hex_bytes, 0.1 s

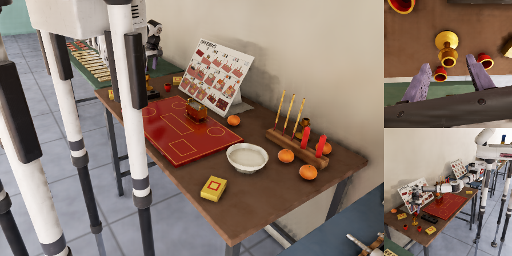R -226 502 1509, -18 97 17, -67 0 -74, 56. Base. Camera 631, 0 50 87, 100 -1 0

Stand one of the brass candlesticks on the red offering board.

7CC7FB8577FA7F77FA7DF800800800
